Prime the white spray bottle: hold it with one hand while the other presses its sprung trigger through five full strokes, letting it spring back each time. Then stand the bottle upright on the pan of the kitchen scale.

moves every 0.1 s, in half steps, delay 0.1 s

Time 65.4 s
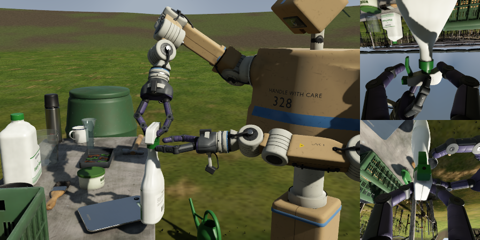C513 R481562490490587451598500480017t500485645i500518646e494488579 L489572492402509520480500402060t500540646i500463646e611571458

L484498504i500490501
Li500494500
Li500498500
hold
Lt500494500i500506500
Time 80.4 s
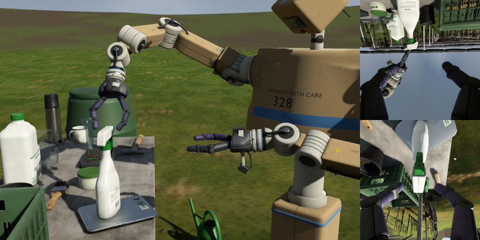C513 R445563519490586451598500481062t500459645i500537647e490495597 L511570487402509520480500402084t500551646i500450646e629575446

R510428531
R509436528t500502500
R508450521
R507468511
Re497502494
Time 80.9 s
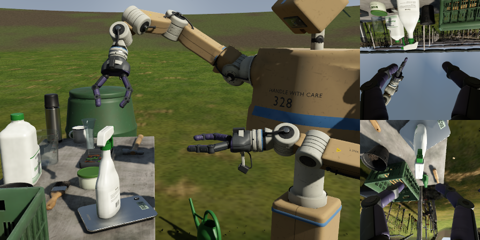C513 R447548526490586450598500481060t500461646i500538647e495489601 L511570487402509520480500402084t500551646i500450646e629575446

hold
hold
hold
hold
hold
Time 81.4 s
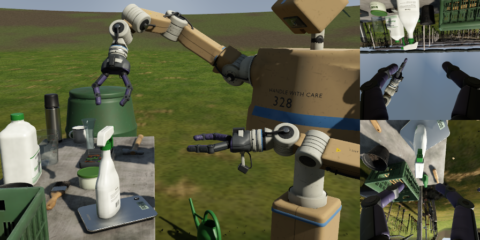C513 R447547526491587451598500481060t500461646i500538647e495489601 L510570487402509520480500402084t500551646i500450646e628575446

hold
hold
hold
hold
hold
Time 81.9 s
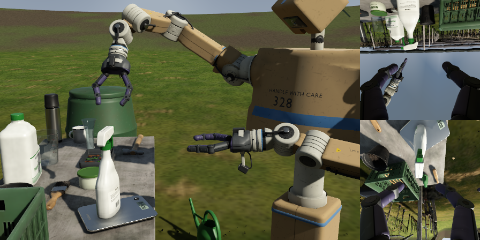C513 R447547526491587451598500481060t500461646i500538647e495489601 L511570487402509520480500402084t500551646i500450646e629575446

done
